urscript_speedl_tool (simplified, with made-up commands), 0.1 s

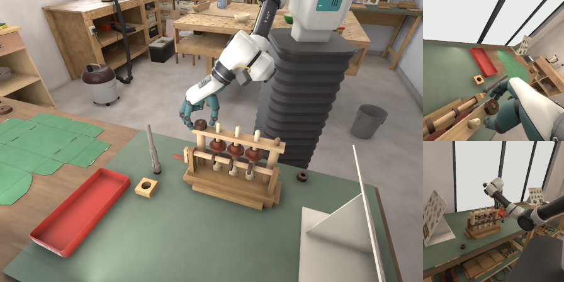R -26 379 529, 0 100 -1, -99 0 -17, 43, tips 15 18 125, 24 75 125, 7 76 126, -9 40 65, -22 40 58. Base. Camera 607, 0 65 76, 100 -1 0

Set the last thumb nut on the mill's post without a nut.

speedl(in_tool([-0.003, 0.006, -0.071, 0.00, 0.00, 0.00]), a=5)
rq_move(140)
set_thumb([0.000, 0.000, 0.000])
set_index([0.000, 0.000, 0.000])
set_middle([0.000, 0.000, 0.000])
set_ring([0.000, 0.000, 0.000])
set_little([0.009, -0.010, 0.008])
set_base([0.000, 0.000, 0.00])
